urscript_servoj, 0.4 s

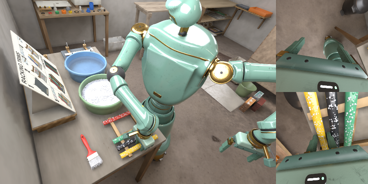R joints 81 -9 -86 65 -144 106 61, 481 108 805, 0 1 -100, -35 -94 -1, 32. L joints 41 120 -47 130 124 -76 59, 300 471 936, 1 0 -100, 34 -94 0, 110. Torso joints 256. Base. Camera 823 216 1520, -63 -33 -70, -59 79 15
servoj([1.4205, -0.1564, -1.5025, 1.1425, -2.5111, 1.8489, 1.0677]) # right
rq_move(181) # right
servoj([0.7235, 2.0902, -0.8167, 2.2614, 2.1630, -1.3188, 1.0235]) # left
rq_move(0) # left
set_torso([0.256])
set_base([0.000, 0.000, 0.0000])

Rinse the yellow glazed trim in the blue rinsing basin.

servoj([1.4212, -0.1541, -1.5025, 1.1454, -2.5106, 1.8505, 1.0681]) # right
rq_move(255) # right
